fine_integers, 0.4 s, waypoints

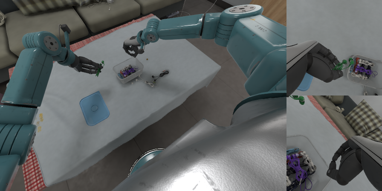R 729 -251 103, 10 8 -99, 92 37 12, 0, tips 18 35 106, 19 56 108, 6 44 65. L 690 -48 154, -25 -76 -60, -47 -44 76, 12, tips 15 -31 124, 22 -59 125, 5 -56 125. Camera 273 -35 566, 36 -25 -90, -56 -83 0
72928,-25063,10320,17305,25720,1958,0,1762,3513,10618,1891,5592,10790,627,4417,6470,68962,-4761,15387,21035,-6890,-54,1210,1547,-3061,12446,2154,-5949,12487,477,-5594,12490

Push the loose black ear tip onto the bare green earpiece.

69861,-11803,17176,19460,22529,5832,0,1781,3887,10435,1950,5236,10600,621,4365,6527,68985,-4761,15374,21040,-6889,-50,0,1788,-4959,11848,2031,-4546,11923,405,-5277,12373
